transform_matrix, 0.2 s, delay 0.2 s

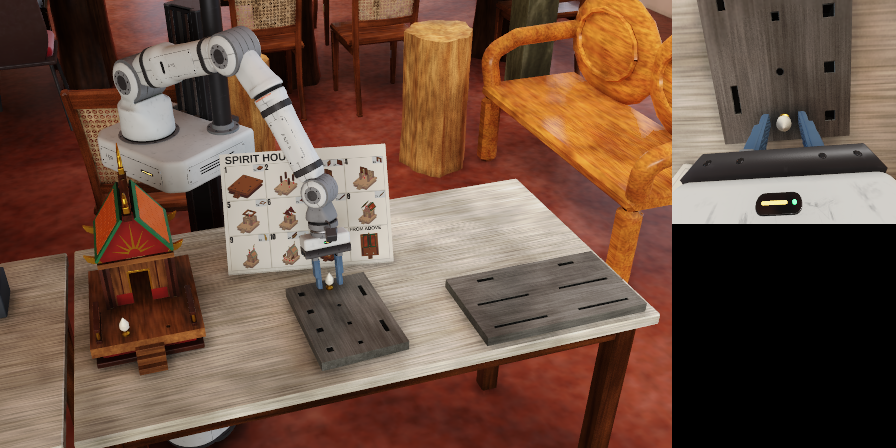R 104 664 44, 13 21 -97, 84 -54 0, 40. Base. Camera 1240 1606 1105, -66 -54 -52, -62 79 -2
matrix: 0.526 0.840 0.133 0.104 0.815 -0.542 0.206 0.664 0.245 0.000 -0.970 0.044; gripper: 0.040
base: 0.000 0.000 0.000

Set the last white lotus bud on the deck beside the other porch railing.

matrix: 0.526 0.840 0.133 0.104 0.815 -0.542 0.206 0.664 0.245 0.000 -0.970 0.043; gripper: 0.000
